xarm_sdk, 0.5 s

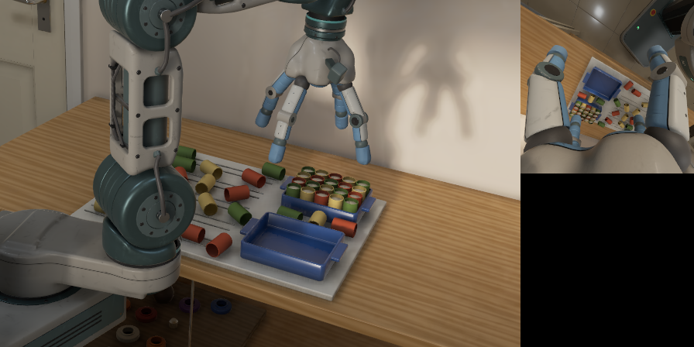R 398 -245 309, 0 0 -100, 0 100 0, 160, tips 0 -93 158, 93 0 158, 0 93 158, -93 0 158. Base. Camera -533 -786 764, 74 50 -44, 59 -80 9
arm.set_servo_cartesian([397.7, -245.2, 308.9, -179.9, -0.1, -180.0])
arm.set_gripper_position(850)
arm.move_thumb(0.0, -93.3, 157.6)
arm.move_index(93.1, 0.0, 157.6)
arm.move_middle(0.0, 93.1, 157.6)
arm.move_ring(-93.1, 0.0, 157.6)
base.move(0.0, 0.0, 0.0)

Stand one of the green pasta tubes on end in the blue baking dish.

arm.set_servo_cartesian([397.7, -245.3, 308.8, -179.9, 0.0, -180.0])
base.move(13.3, 1.2, 11.2)
